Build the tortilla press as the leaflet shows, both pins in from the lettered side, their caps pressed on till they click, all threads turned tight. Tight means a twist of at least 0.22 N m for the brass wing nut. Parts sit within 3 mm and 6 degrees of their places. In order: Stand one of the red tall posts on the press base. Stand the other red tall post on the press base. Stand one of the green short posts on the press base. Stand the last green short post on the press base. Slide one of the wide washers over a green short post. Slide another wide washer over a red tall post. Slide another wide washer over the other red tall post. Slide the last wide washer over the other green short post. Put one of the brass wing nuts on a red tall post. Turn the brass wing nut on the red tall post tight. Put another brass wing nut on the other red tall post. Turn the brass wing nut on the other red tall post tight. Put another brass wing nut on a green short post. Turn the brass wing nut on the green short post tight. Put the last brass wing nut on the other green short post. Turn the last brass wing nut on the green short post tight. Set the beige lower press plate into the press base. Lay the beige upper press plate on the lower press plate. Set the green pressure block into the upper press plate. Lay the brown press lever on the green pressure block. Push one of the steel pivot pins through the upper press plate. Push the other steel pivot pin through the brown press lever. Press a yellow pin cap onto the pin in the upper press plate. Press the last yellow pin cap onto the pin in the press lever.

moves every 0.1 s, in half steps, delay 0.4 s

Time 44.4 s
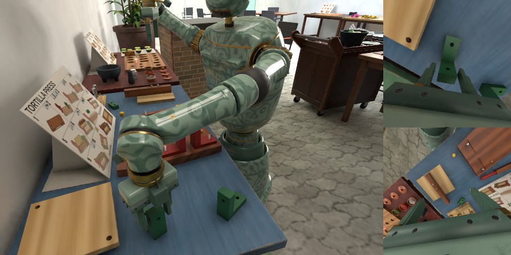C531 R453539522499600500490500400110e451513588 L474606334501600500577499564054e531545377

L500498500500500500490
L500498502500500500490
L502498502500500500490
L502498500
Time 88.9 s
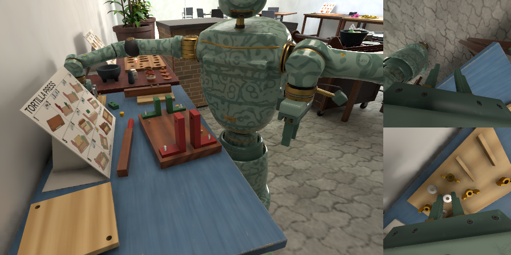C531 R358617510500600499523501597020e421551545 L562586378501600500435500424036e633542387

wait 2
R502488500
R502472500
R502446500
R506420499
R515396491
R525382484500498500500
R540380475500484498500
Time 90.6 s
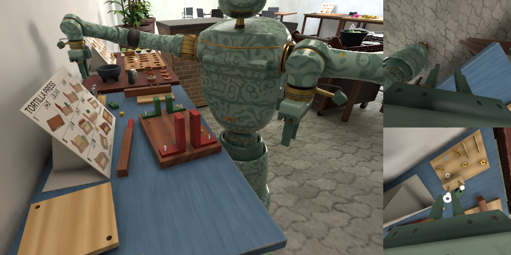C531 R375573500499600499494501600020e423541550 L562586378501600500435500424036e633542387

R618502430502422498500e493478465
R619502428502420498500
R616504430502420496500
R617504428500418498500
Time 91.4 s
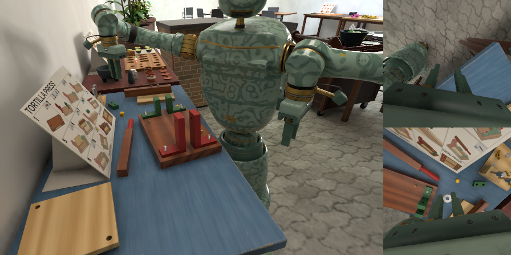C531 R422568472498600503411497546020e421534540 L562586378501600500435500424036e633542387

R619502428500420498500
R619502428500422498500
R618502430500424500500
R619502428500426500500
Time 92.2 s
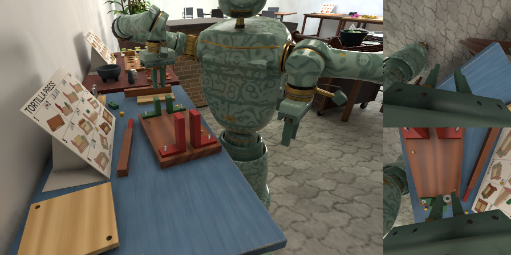C531 R470569442494600502422496437020e428524497 L562586378501600500435500424036e633542387

R604552437498450500500
R585582449498462500500
R561604463498474498500
R538606479498486498500
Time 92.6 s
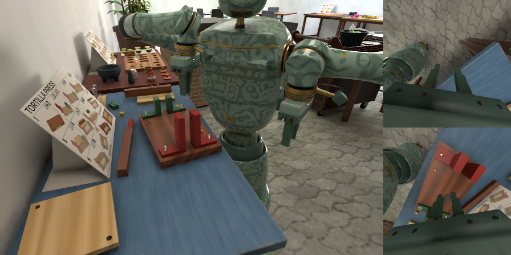C531 R493570428493600499459497409020e442521475 L562586378501600500435500424036e633542387

R519592492
R508566499
R504542500
R502520500500500500500
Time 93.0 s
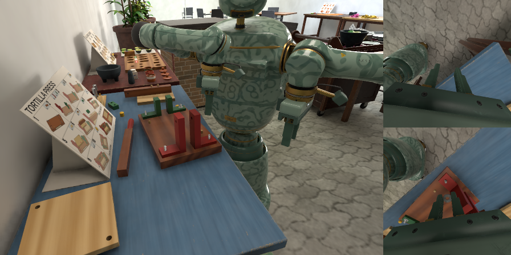C531 R511585417493600497487496401020e456528460 L562586378501600500435500424036e633542387

hold
hold
hold
hold
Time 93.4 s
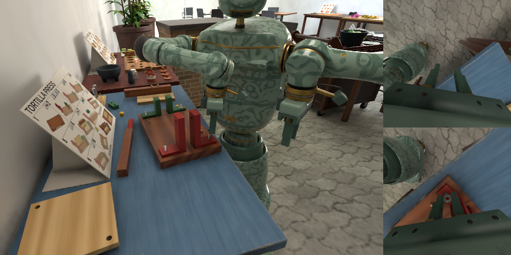C531 R513600415493600497489496401020e457537457 L562586378501600500434500424036e633542387

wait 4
R500500502
R500500504
hold
hold
hold
R500500502
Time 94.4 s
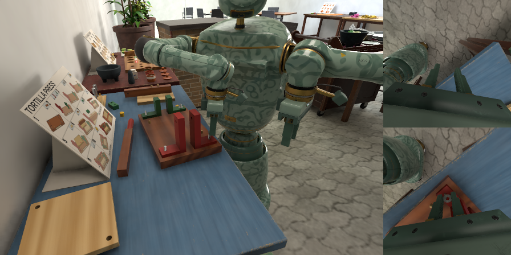C531 R513601415493600497489496401020e457538457 L562586378501600500435500424036e633542387

R496502506500500502500
R493502509
R493504509500500502500
R498506506
R500508502
R500510502
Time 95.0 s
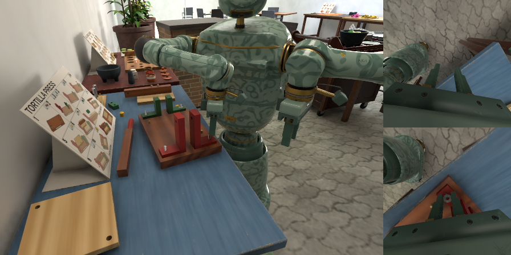C531 R513601416493600497489496401020e457538457 L562586378501600500435500424036e633542387

R500510502
R500510502
R500510500
R500512502
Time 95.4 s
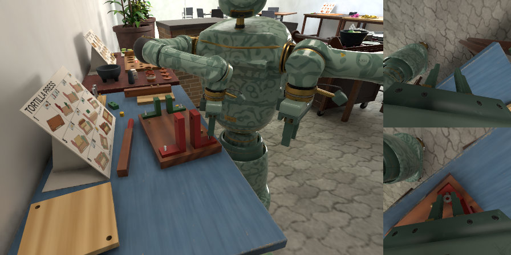C531 R512602417492600497489496401020e456538458 L562586378501600500435500424036e633542387

R500510502
R500508502
R500508500
R500510500
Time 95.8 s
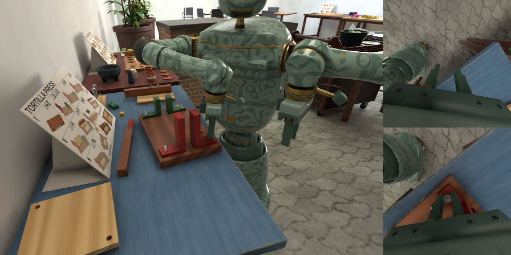C531 R512605417492600497489496401020e456539458 L562586378501600500435500424036e633542387

R500510502
R500506502
R500500502
hold
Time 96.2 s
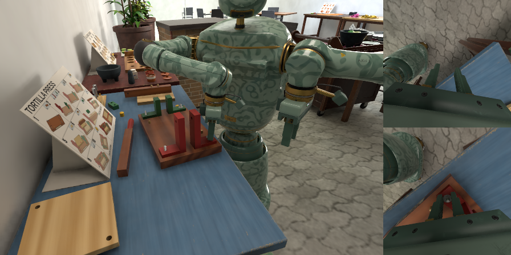C531 R512607417492600497489496401020e456541457 L562586378501600500435500424036e633542387

hold
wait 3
R502500500500500500512
hold
hold
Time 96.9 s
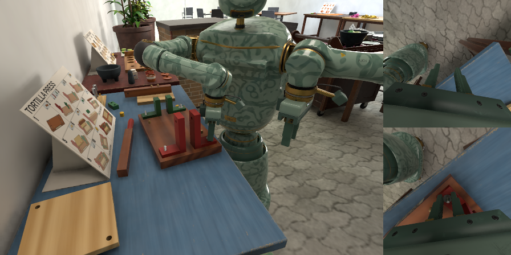C531 R512607417492600497489496401020e456541457 L562586378501600500435500424036e633542387

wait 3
R502488500
R502472500
R502446500
R500424502
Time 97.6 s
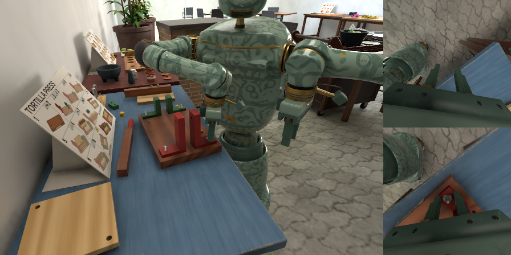C531 R512607417492600497489496401032e456541457 L562586378501600500435500424036e633542387

R489400507500504500500
R479384514500512498500
R458386527500534498500
R439398539500558500500
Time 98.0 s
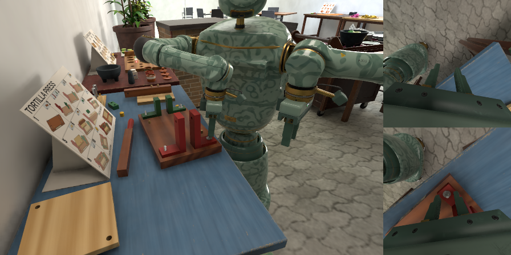C531 R512600417492600497489496401032e456537458 L562586378501600500435500424036e633542387

R422420548500574500500
R413444551498578500500
R411466553498580500500e436500569
R413482551500582500500
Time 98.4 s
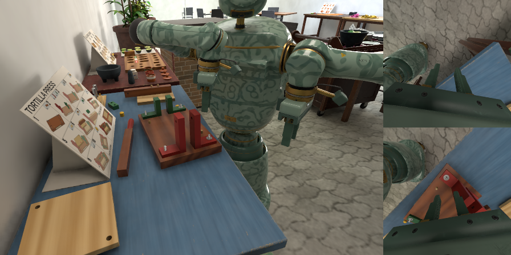C531 R506577421493600498472496404032e453524464 L562586378501600500435500424036e633542387

R418494549500582498500
R420502545500582500500
R422504546500582500500
R424504544500582500500
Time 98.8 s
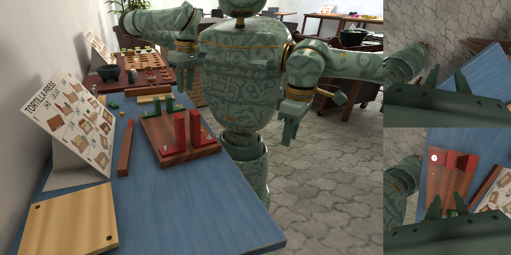C531 R488566431493600500425494434032e441519478 L562586378501600500435500424036e633542387

R426504542500582500500
R430504540500582500500
R432504540498580500500
R433504538498580502500
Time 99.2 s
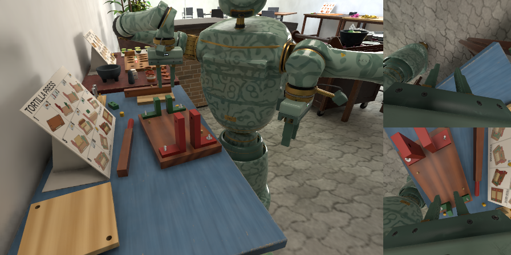C531 R472566440495600502401495486032e430522492 L562586378501600500435500424036e633541387

R433504538500580500500
R435504537500580500500
R435502537500580500500
R437502537500580502500
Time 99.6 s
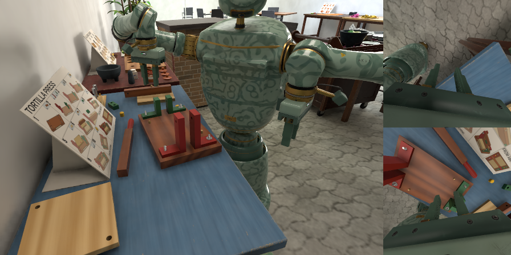C531 R457567448498600503410497543032e424527506 L562586378501600500435500424036e633541387

R437502537500580502500
R437502537498580502500
R437500535498580502500
R437500535500580500500
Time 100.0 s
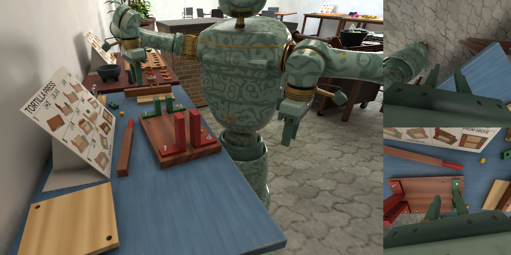C531 R443567456500600503449498586032e421531519 L562586378501600500435500424036e633541387

R437502535500578500500
R437502537500578502500
R437502537500580502500
R437502537500580500500
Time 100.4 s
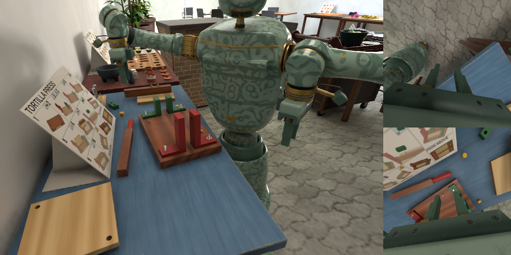C531 R430568463501600501506499600032e420535530 L562586378501600500435500424036e633541387

R435502537500580500500
R435500537500578502500
R433500538502578502500
R433502538502578500500
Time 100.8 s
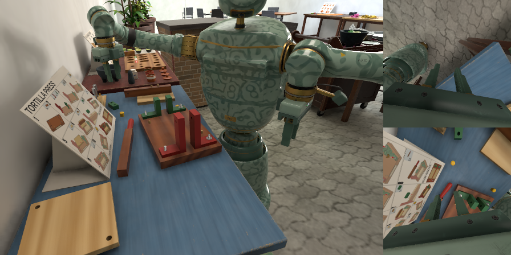C531 R417568470502600499560500580032e420538538 L562586378501600500435500424036e633541387

R431502538500580500500
R428500540500580502500
R426500544502580502500
R424502544502580500500e500494502
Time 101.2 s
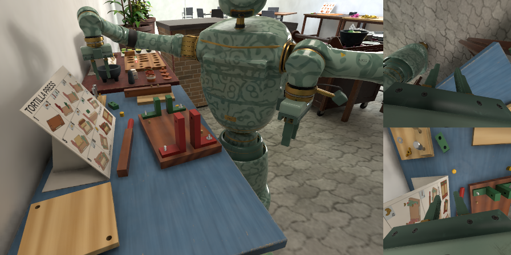C531 R402569478501600499594500534032e421540543 L562586378501600500435500424036e633541387

R420504543502578500500e500492496
R418508547502578502500e497490492
R414520549502578502500e497498484
R411534551502578502500e494502475
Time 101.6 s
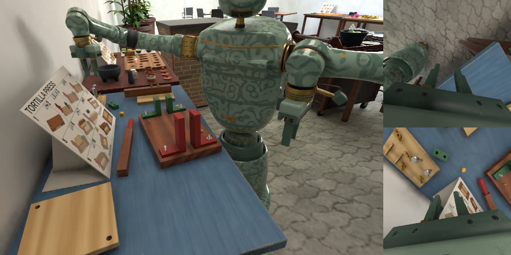C531 R387569486501600498597499476032e422541545 L562586378501600500435500424036e633541387

R414558549502576502500
R422580546502570502500
R439600535502550502500
R456610522500526502500
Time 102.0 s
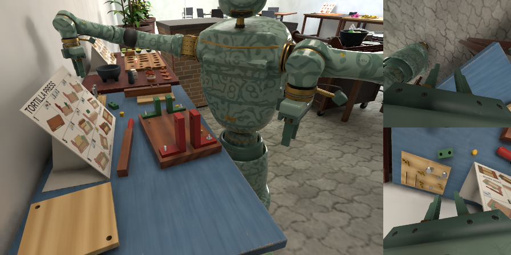C531 R369572496501600499568499427032e421540542 L562586378501600500434500424036e633542387

R473602512
R486586505500502504500
R494562501
R498538500500498502500
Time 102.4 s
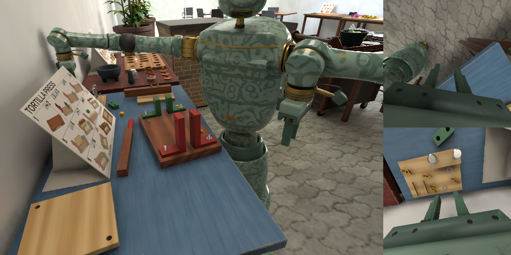C531 R354590504501600500530499405032e419544535 L562586378501600500435500424036e633542387

R500516500
hold
hold
hold
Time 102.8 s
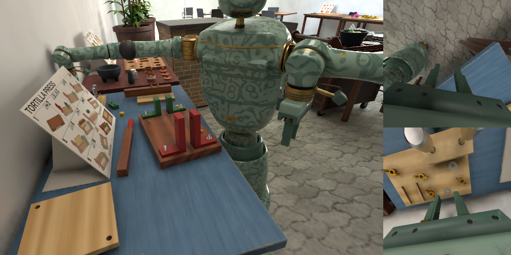C531 R351607505500600499528500404032e419552533 L562586378501600500435500424036e633542387

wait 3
R500518500
R500536500498498502500
R500544500
R500536500
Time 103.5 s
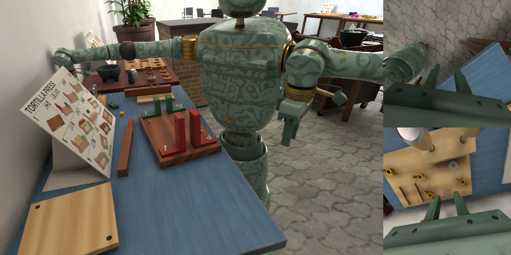C531 R351608505500600499529499404032e419553533 L562586378501600500435500424036e633542387

R500520500
hold
hold
hold
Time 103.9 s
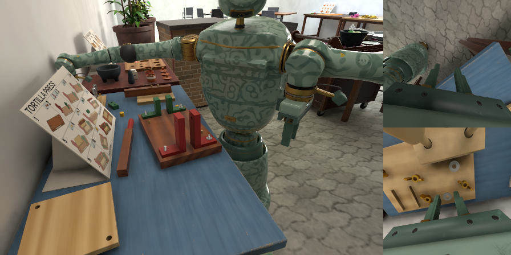C531 R351615505499600499529499404032e419556533 L562586378501600500434500424036e633542387

R500502500500500500497
hold
R500502500500500500497
hold
R500502500500500500497
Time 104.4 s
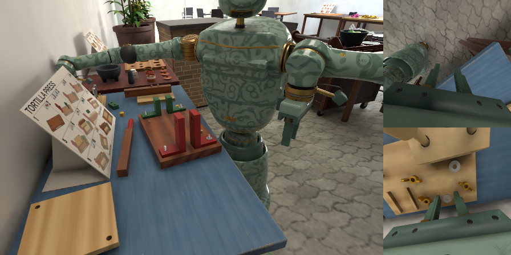C531 R351616505499600498529499404032e419557532 L562586378501600500435500424036e633542387

hold
R500502502500500500497
hold
R500502502500500500497
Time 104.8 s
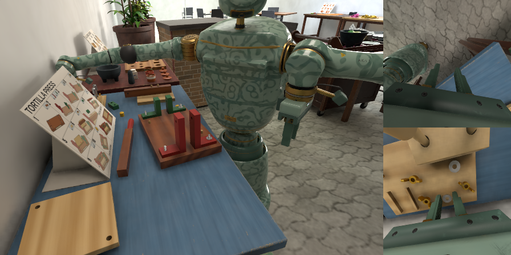C531 R351616505499600499529499404026e419557532 L562586378501600500435500424036e633542387

hold
R500502500500500500497
hold
R500502502500500500497
hold
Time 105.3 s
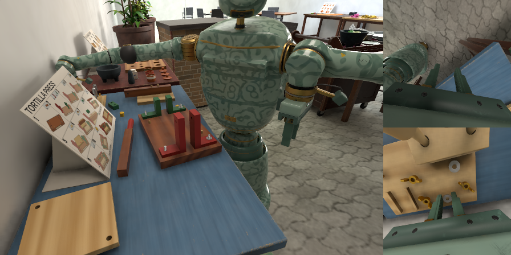C531 R351616505499600499529499404021e419557532 L562586378501600500435500424036e633542387

hold
R502492500500500500497
R502476500
R504450498
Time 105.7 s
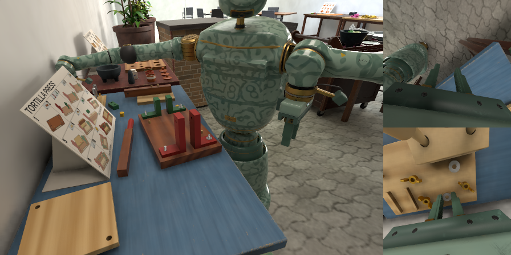C531 R351616505499600499529499404020e419557532 L562586378501600500435500424036e633542387

R506426497
R519404492498494500500
R534394483498486500500
R557398473500474500500
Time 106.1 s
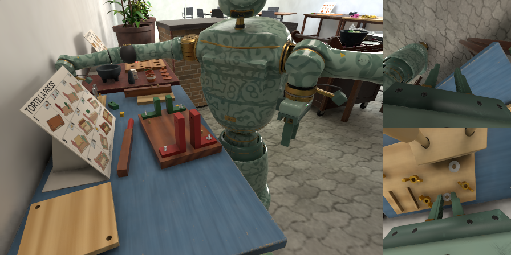C531 R351615505499600499529499404020e419556533 L562586378501600500435500424036e633542387

R578412460500462500500
R595438450500454500500
R605462445500448498500
R612484439498442498500
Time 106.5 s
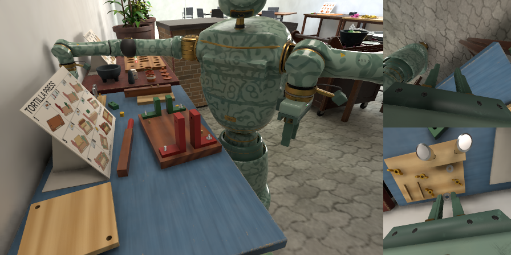C531 R355596503499600498534498406020e420549538 L562586378501600500434500424036e633542387

R612496435498438498500
R610502431498434498500
R609502427498430498500
R609504423498428498500
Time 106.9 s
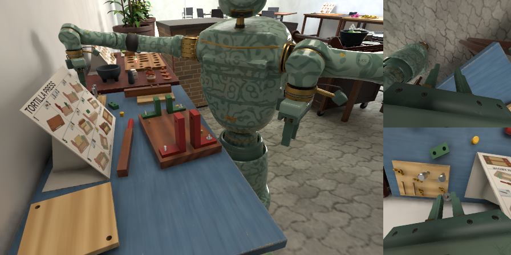C531 R373582494498600498561500421020e422546547 L562586378501600500435501424036e633542387

R607504423498426498500
R603504418498424498500
R601502416498424498500e488488433
R600502414498424496500e489490417
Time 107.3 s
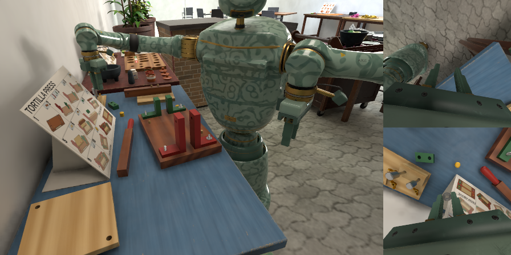C531 R396582480499600497590500457020e422546547 L562586378501600500435501424036e633542387

R598502412498424496500e494490407
R596502408498426496500
R592500405498428498500
R590502405498428498500
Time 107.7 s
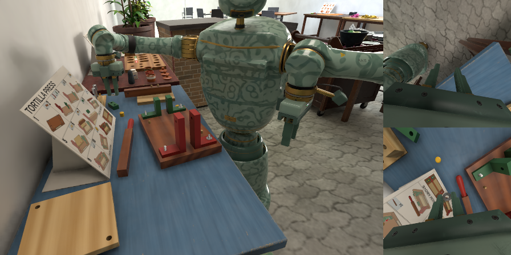C531 R417583463501600496600500509020e419545536 L562586378501600500435500424036e633542387

R587502401498430498500
R585500399498434498500
R583500399500440498500
R581500396500444498500
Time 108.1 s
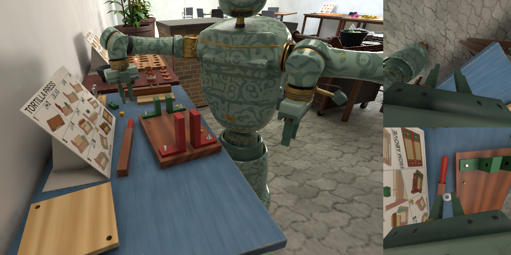C531 R437583445504600498581498558020e419543515 L562586378501600500435500424036e633541387

R577504396498448498500
R571522402498456498500
R562544413498464498500
R541564441498478498500
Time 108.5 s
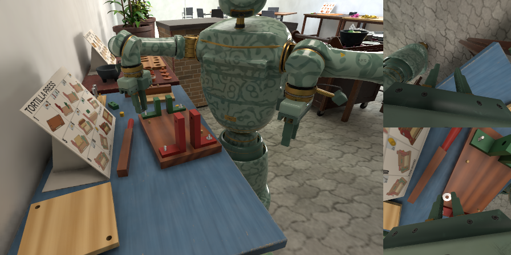C531 R454583425505600501546497589020e426540491 L562586378501600500435500424036e633541387

R520572472498490500500
R507558491
R504538496
R502516500
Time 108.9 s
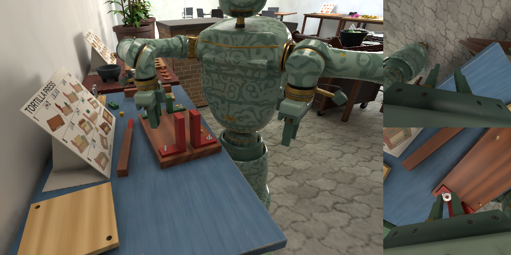C531 R468588404506600503515496599020e440540470 L562586378501600500435500424036e633541387

hold
R500500500
hold
hold
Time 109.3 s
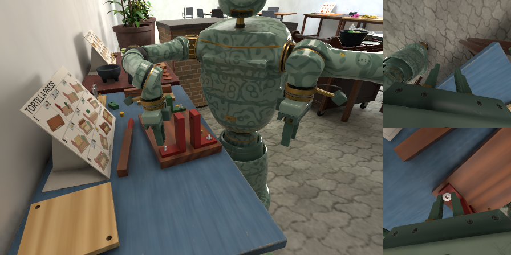C531 R471599400506600503511496599020e443547467 L562586378501600500434500424036e633541387

hold
hold
R510496503498500500500
R518494504
